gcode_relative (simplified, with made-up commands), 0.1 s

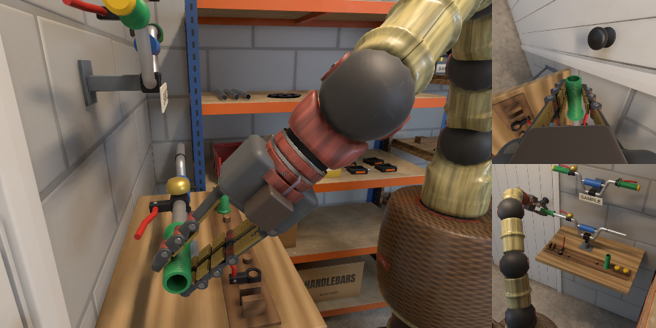R 711 459 204, 68 -10 -72, 73 13 67, 30. Base. Camera 639 767 435, -2 -95 -32, -100 2 0

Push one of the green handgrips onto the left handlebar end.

G91 G1 X1.8 Y-11.3 Z0.6 A0.0 B0.0 C0.0 S22.0
